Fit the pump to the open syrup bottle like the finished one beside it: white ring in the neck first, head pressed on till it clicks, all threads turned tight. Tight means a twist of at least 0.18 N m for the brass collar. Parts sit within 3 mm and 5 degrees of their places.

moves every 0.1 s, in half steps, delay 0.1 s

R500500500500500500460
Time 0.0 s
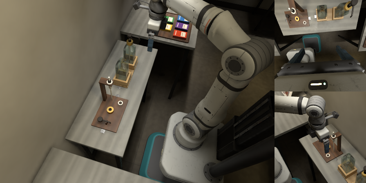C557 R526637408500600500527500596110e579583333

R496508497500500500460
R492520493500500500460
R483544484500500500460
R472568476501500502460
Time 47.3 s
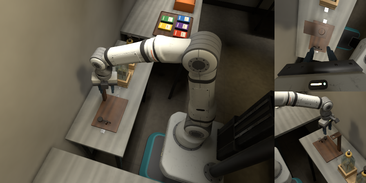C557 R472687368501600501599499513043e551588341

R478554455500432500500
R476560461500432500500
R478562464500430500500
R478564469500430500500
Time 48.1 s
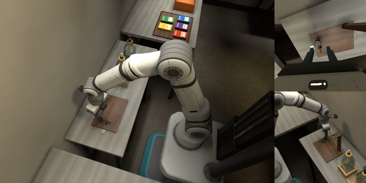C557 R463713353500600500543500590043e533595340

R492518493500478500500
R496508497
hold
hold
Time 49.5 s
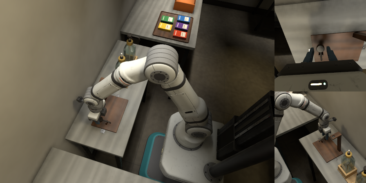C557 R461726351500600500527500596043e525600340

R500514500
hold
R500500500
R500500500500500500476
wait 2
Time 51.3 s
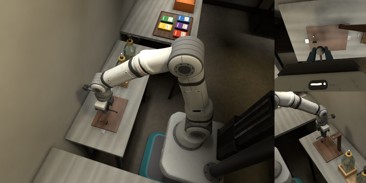C557 R472705358500600500527500596028e544590340

R552424559
R544430570
R538436580
R531442588
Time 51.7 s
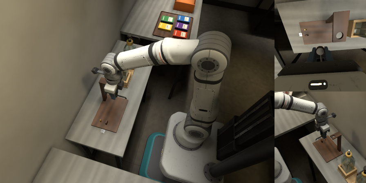C557 R483689370500600500527500596028e559586340

R523450594
R515458600500502500500
R509464603
R506466605
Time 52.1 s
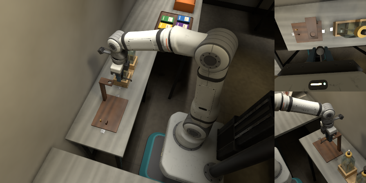C557 R488678390500600499527501596028e561586343

R501468605
R498472604
R496476603502502499500
R494480586
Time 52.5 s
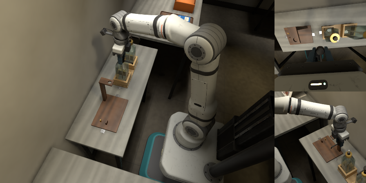C557 R489671412500600499528501596028e556588353

R494488559
R498492532
R500496513
hold
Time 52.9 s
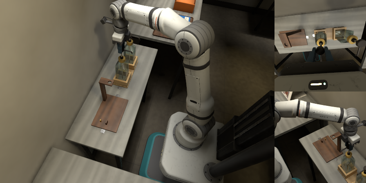C557 R488668426500600500528500596028e551592361

hold
hold
R500500500
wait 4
R500508500
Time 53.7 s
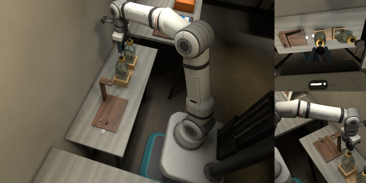C557 R488668427500600500529500596028e551592361

R500518500
R500522500
R500518500
R499516498
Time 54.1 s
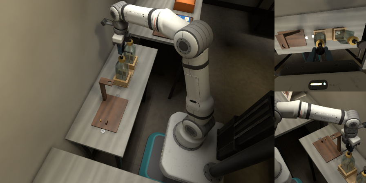C557 R488671427500600500529500596028e551592362

R500514500
R500510500
hold
hold
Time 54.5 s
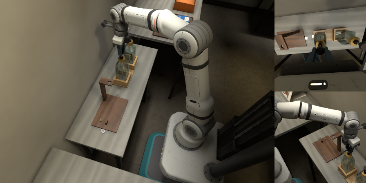C557 R488673426500600500529500596028e550593362

R500512500
R500518500
R500524500
R500528500
hold
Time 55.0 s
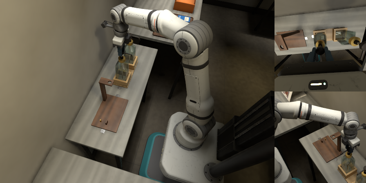C557 R488674426500600500529500596029e550593362

hold
R500516500
R500510500
R500504500
R500500500499500498517
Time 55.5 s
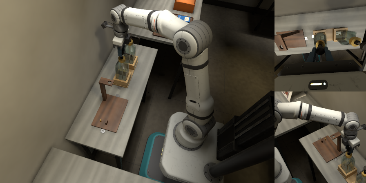C557 R488674426500600500529500596028e550593362

R500500500500500500500
hold
hold
R500498500
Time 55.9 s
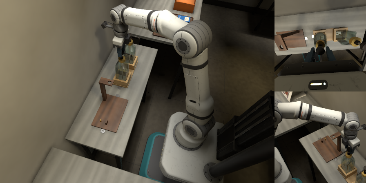C557 R488674426500600500529500596042e550593362

hold
hold
R500488500
R502472499
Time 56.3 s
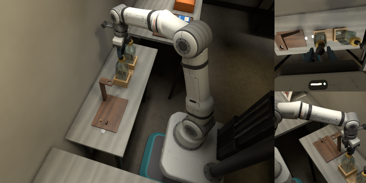C557 R488674426500600500529500596045e550593362

R505448497
R512428496
R523422493
R533428490
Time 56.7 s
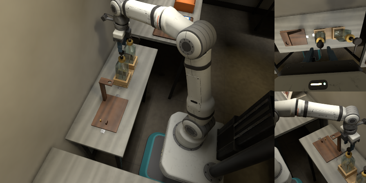C557 R489662426500600500529500596045e553591360

R529448492
R520470495
R508488498
R502494499
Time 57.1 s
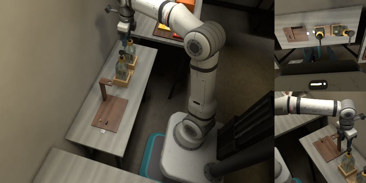C557 R494653424500600500528500596045e557589356

hold
hold
hold
hold
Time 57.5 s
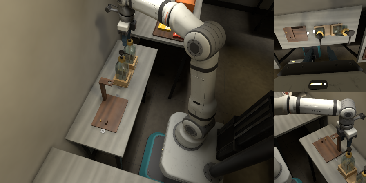C557 R495652424500600500528500596045e557589356

hold
hold
hold
hold
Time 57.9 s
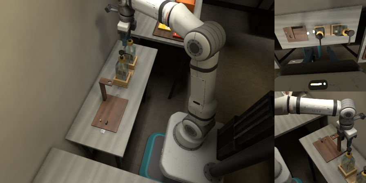C557 R495652424500600500528500596045e557589356

hold
hold
hold
hold
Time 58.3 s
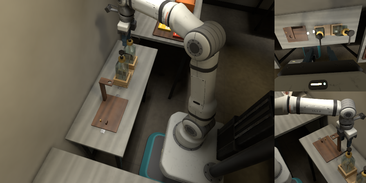C557 R495652424500600500528500596045e557589356

done
